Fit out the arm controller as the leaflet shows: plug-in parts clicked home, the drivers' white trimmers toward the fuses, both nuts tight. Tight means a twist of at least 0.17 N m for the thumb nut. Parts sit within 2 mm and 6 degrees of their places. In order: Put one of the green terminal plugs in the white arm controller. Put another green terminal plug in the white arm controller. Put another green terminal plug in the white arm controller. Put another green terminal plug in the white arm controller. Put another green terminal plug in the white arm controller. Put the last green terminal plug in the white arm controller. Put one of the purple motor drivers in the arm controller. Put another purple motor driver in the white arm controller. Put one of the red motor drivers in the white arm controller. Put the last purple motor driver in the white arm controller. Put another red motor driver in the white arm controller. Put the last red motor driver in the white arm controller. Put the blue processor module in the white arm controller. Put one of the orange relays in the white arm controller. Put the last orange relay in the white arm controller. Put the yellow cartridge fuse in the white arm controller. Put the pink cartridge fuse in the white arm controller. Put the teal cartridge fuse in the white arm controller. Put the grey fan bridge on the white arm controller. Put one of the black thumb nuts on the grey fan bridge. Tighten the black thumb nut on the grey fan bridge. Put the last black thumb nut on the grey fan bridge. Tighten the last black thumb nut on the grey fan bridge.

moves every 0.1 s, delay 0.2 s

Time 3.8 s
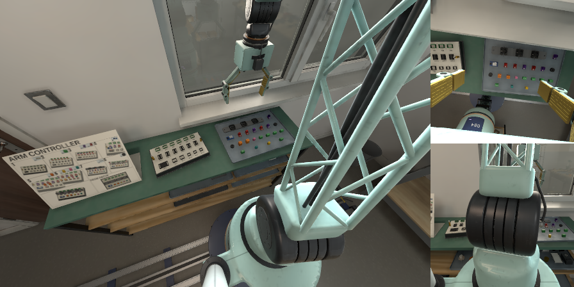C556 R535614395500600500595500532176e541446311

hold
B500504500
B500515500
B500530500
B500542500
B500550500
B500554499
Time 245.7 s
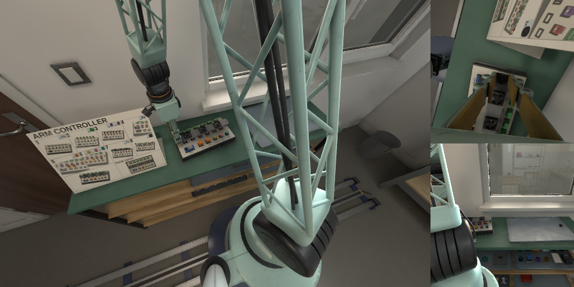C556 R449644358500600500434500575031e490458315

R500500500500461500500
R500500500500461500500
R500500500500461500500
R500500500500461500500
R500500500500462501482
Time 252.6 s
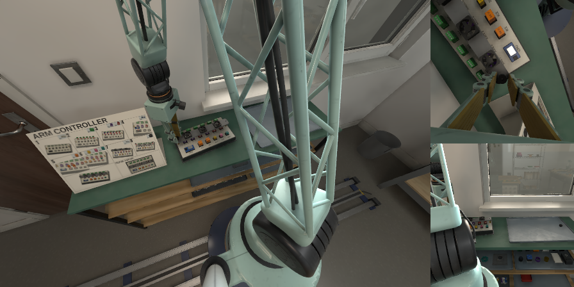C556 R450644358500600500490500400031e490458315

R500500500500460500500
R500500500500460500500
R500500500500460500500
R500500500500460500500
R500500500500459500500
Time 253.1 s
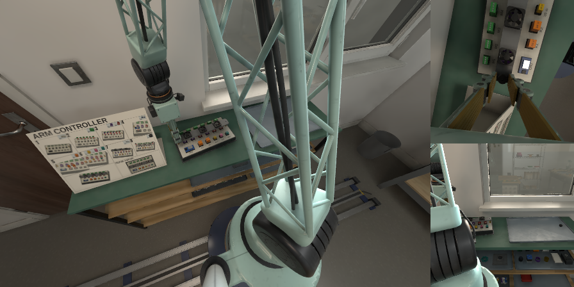C556 R450644358500600500562500422031e491458314

R500500500500459500500
R500500500500460500500
R500500500500460500500
R500500500500460500500
R500500500500460500500
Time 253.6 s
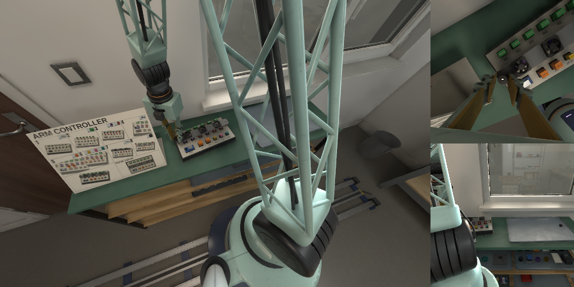C556 R450644358500600500599500489031e491458314

R500500500500460500500
R500500500500460500500
R500500500500460499500
R500500500500460499500
R500500500500460500500
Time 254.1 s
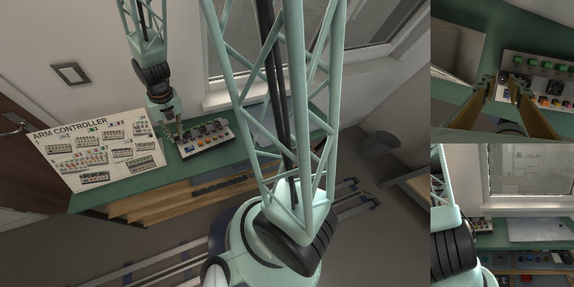C556 R450644358500600500579500562031e490458314

R500500500500460500500
R500500500500460500500
R500500500500459500500
R500500500500459500500
R500500500500465500482
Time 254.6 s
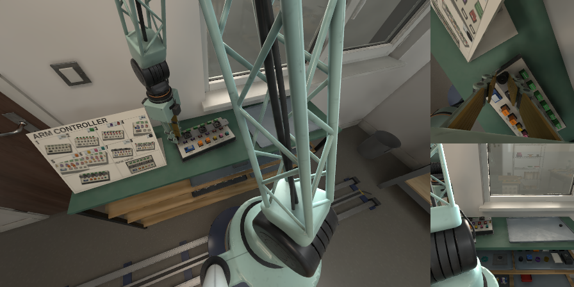C556 R450644358500600500513500599031e490458314

R500500500500481500500
hold
R500500500500500500500
hold
hold
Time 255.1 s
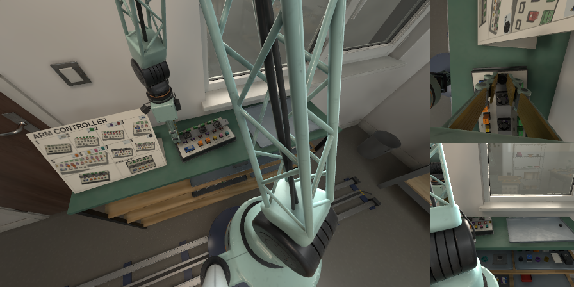C556 R450644358500600500472500596023e490458314

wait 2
R500500500500517500500
R500500500500535500500
R500500500500540500500
R500500500500540500500
R500500500500540500500
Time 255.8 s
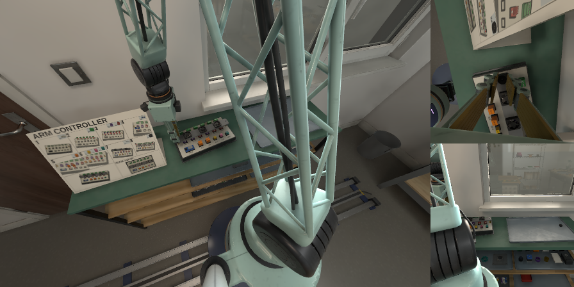C556 R450644358500600500506500600022e490458314

R500500500500540500500
R500500500500540500500
R500500500500540500500
R500500500500540500500
R500500500500541500500
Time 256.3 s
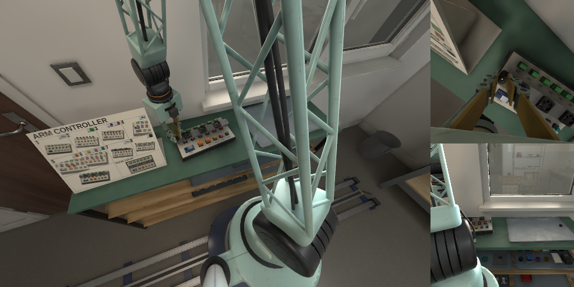C556 R450644358500600500574500568022e490458315

R500500500500540500500
R499500500500540500500
R499500500500540500500
R499500500500540500500
R499500500500540500500
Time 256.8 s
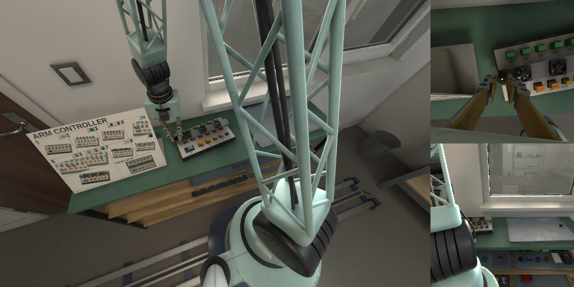C556 R450644358500600500600500496022e490458315

R499500500500540500500
R499500500500540500500
R499500500500540500500
R499500500500540500500
R499500500500540500500
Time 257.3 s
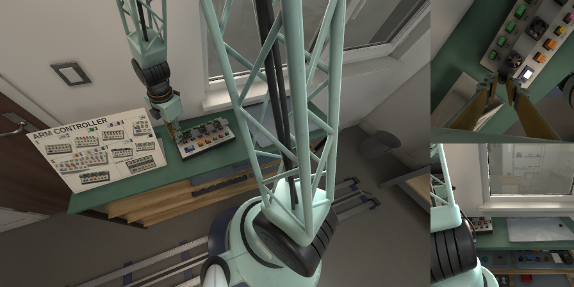C556 R450644358500600500569500428022e491458315

R499500500500540500500
R499500500500540500500
R499500500500539500500
R499500500500525500500
R499500500500510501500
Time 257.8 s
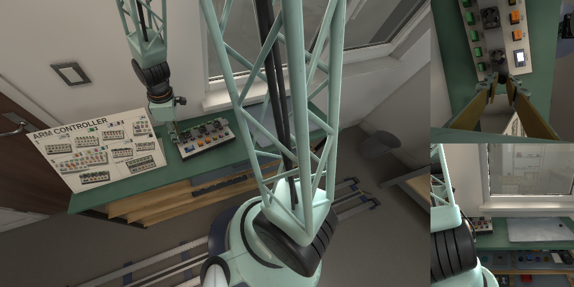C556 R450644358500600500500500400022e490458315

hold
R499500500500501500500
hold
hold
R499500500500512501500
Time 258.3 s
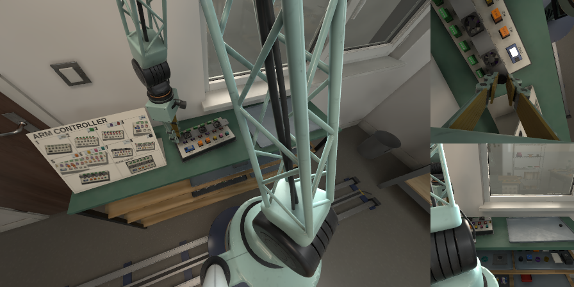C556 R450644358500600500485500401022e490458315

R499500500500522501500
R499500500500517500500
hold
hold
hold
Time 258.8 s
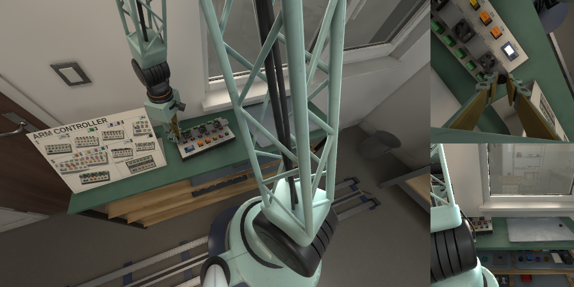C556 R450644358500600500466500406023e490458315

R500500500500500501500
R500500500500499501510
R500500500500498500508
R500500500500499500500
hold
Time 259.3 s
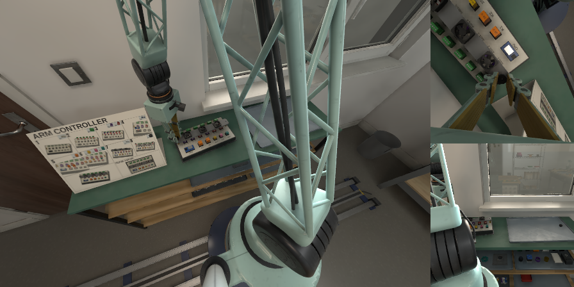C556 R450644358500600500467500406033e490458314

R500499500
hold
R500500500
hold
hold
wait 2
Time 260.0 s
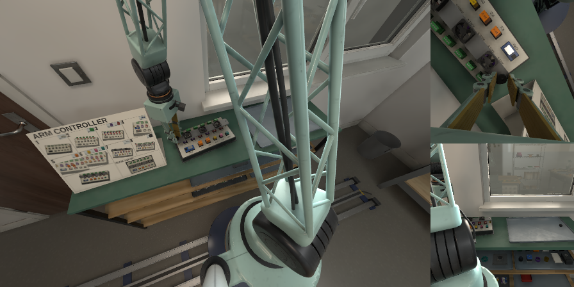C556 R450644358500600500467500406031e491458314

hold
hold
R500501500
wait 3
R501485500500499500500
R506472502500496500507
R522471508500486500500
R538481516500476500500
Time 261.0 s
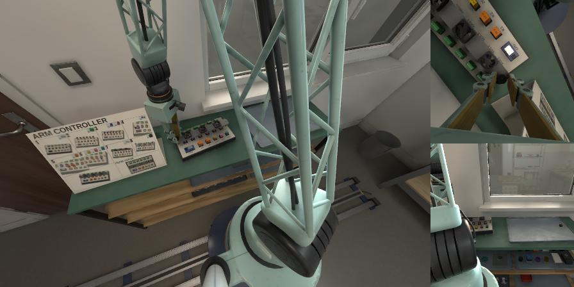C556 R450640358500600500468500405031e495455311

R548488519499471500500
R550493518500470499500
R548498519500471498500
R548499518501471498500
R547500518501471498500
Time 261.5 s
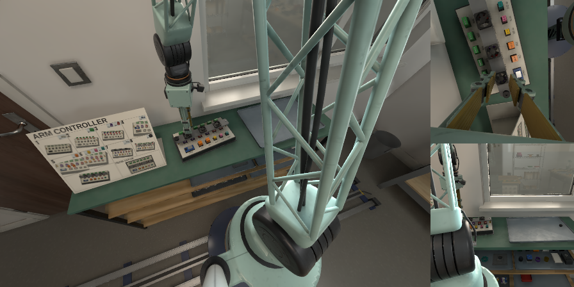C556 R472632366498600499515500401038e511450311

R547501518501471497500
R547501518501471497500
R547501518501471498500
R547500518501472498500
R547501518501472497500
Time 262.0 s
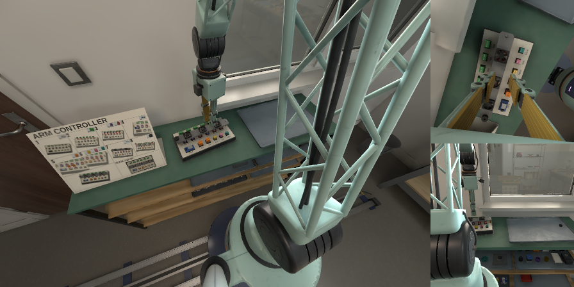C556 R497632376497600499565501424038e524449316

R547501518502471497500
R547501518502471497500
R548500518501471497500
R549500518501470497500
R549500519501470497500
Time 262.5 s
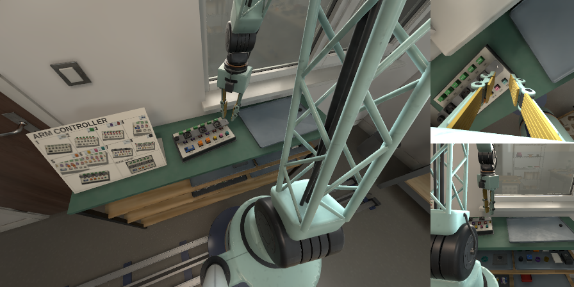C556 R522632386497600499595502470038e537450321

R549501518501470497500
R548501519501470497500
R549501519501471497500
R550501519501470497500
R550501519501470497500
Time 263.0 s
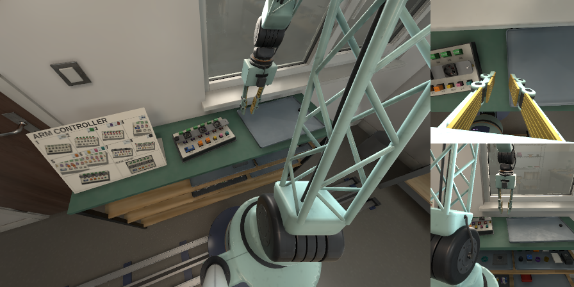C556 R548632396498600499596503526038e549453327

R550500519501470498500
R550501520501469498500
R551501520501469497500
R552501520501469497500
R552500519501468498500
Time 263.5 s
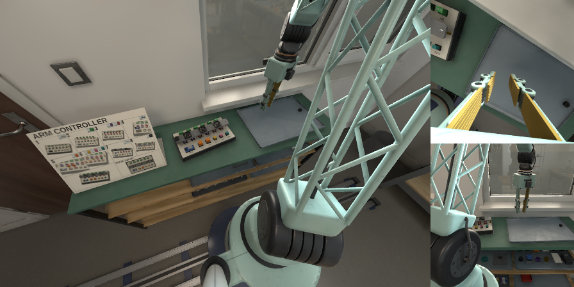C556 R575632407498600499566502575038e563457334

R553501520502468498500
R553501521502468498500
R552501521501468497500
R553502521501467497500
R554503520501467498500
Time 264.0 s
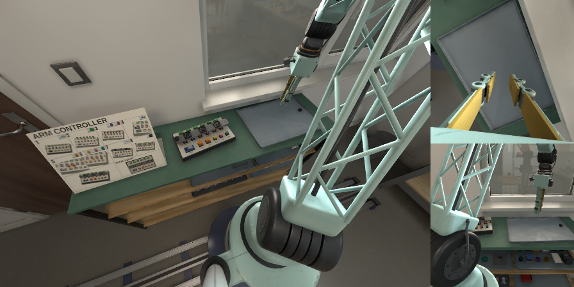C556 R604631417498600499511501599038e578464341

R556505521501466498500
R555513521501466498500
R553521521502468498500
R542532517502475498500
R527540511502484498500
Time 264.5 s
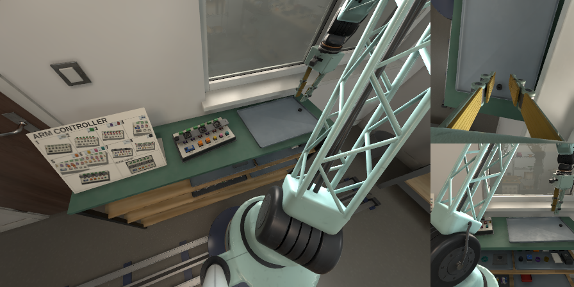C556 R633635429498600499449500586038e595476350

R513538505502492497500
R505528502
R501516501
R500508500
R499504499
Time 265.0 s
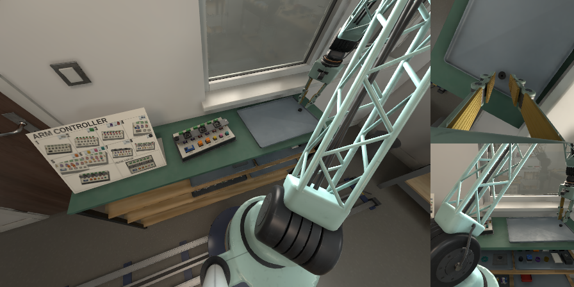C556 R643652433499600499432500573038e602486358

hold
hold
hold
R501509501
R501518501
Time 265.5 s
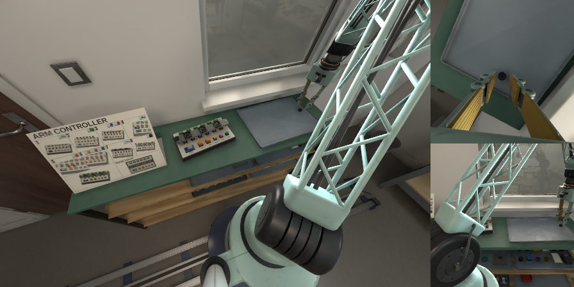C556 R643654433500600500432500573038e602486359

R500520500
R500514499
R500508500
R500506500500500500475
R500503500
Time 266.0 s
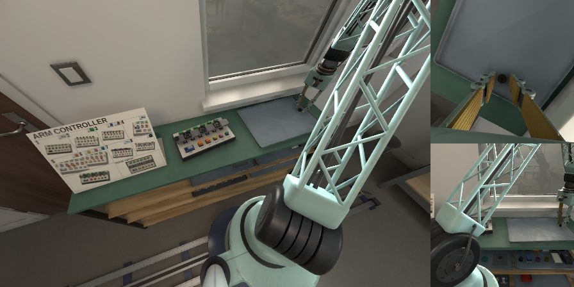C556 R643661433500600500432500573038e604490362

hold
hold
hold
hold
hold
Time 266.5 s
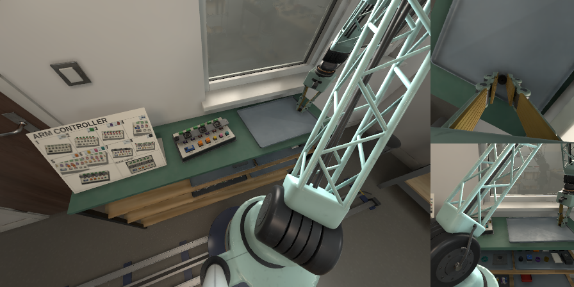C556 R643662433500600500432500573022e604491363

hold
R500486500
R499470500
R494453498500499500500
R488447496499497500500
R474448491499495500500
R461458487499493501500
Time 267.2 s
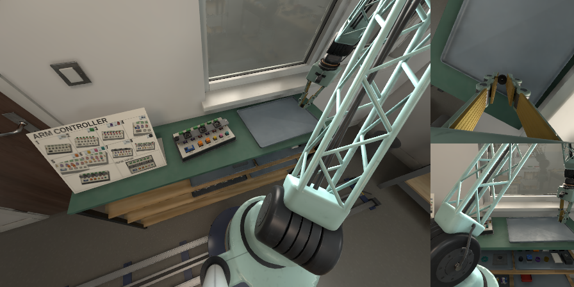C556 R641648432501600501431500573022e598480354

R450472483498491501500
R443484481498490501500
R438494481498489502500
R437499480498489502500
R438501480498489502500
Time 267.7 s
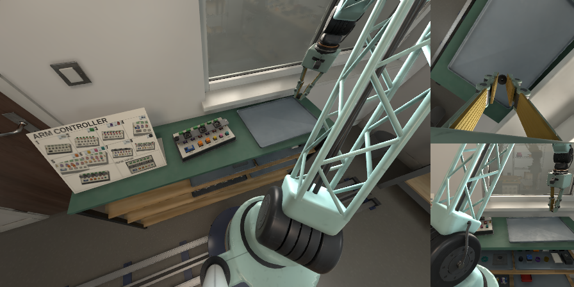C556 R617630424502600502421501561022e580465342

R439501479498489502500
R439500479499489503500
R438501479499489503500
R438501480499489503500
R438501481499489502500
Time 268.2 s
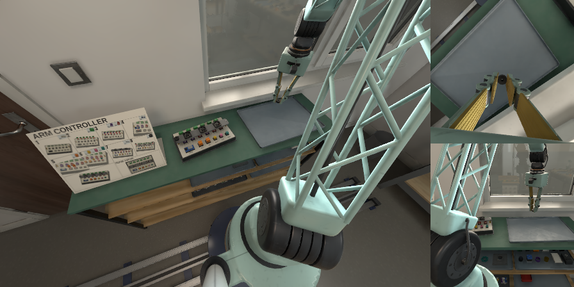C556 R583630413502600501410501543022e562457334

R438500480498489502500
R438501479498489503500
R438501479499489503500
R438501479499489503500
R438503479499489503500
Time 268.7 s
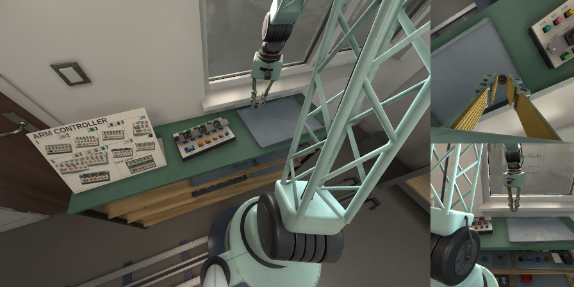C556 R550630402503600501403502524022e545453327

R441505480498489503500
R447509482498490503500
R457514485498493503500
R475519491499496503500
R491520497
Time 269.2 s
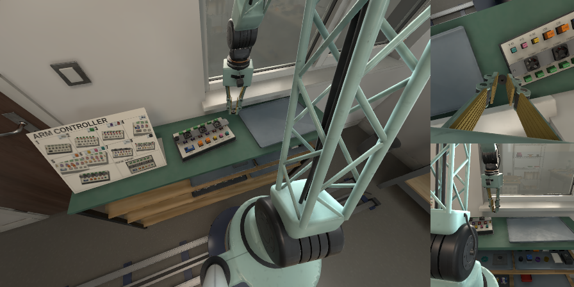C556 R519633392503600501400503505022e530453325

R499516499
R500509500
hold
hold
hold
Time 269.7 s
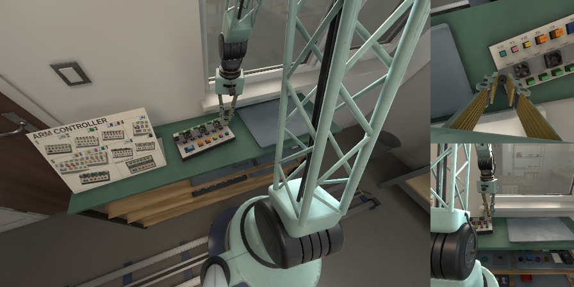C556 R515640391500600500400500503022e529455330

R500501500
R501502500500500501500
R501504501
R500505501
R500506501
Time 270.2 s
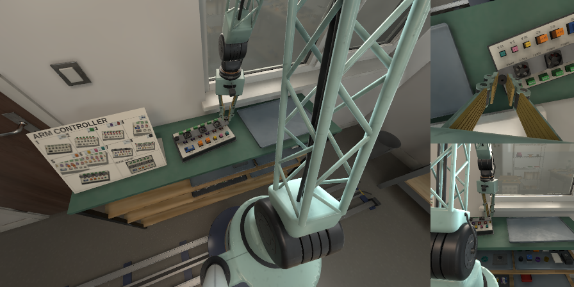C556 R515641391500600500400500502022e529456331

R500505500
R500504500
R500503501
R500500500500500500500
R500500500500500500500
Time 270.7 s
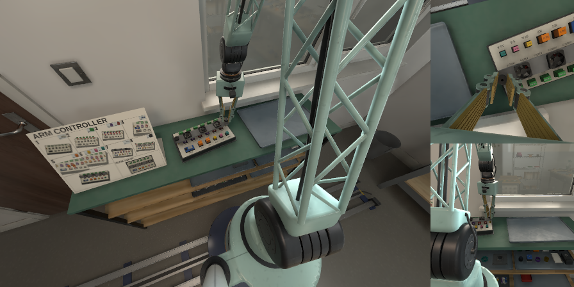C556 R515644391499600500400499503022e528457333

hold
hold
hold
hold
R500500500500516500500
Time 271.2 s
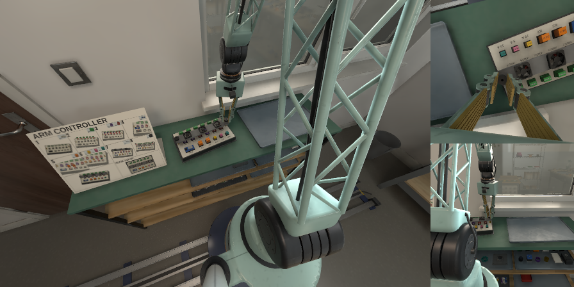C556 R515644391499600500400499503022e528457333

R500500500500532500500
R500500500500537500500
R500500500500538500500
R500500500500539500500
R500500500500539500500
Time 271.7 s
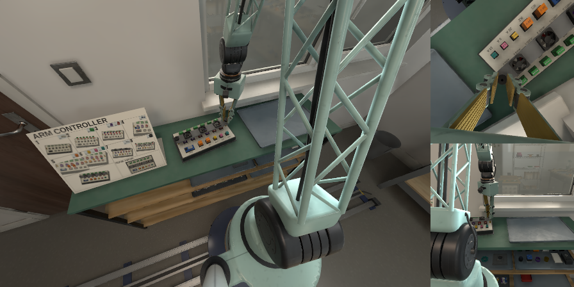C556 R515644391500600501415499553022e528457333

R500500500500540500500
R500500500500540500500
R501500500500540500500
R501500500500540500500
R501500500499539500500
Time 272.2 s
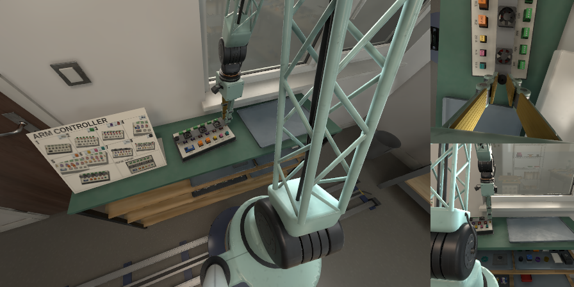C556 R515644391500600501476499597022e528457333

R501500500499539500500
R501500500500540500500
R501500500500540500500
R501500499500539500500
R501500499500540500500
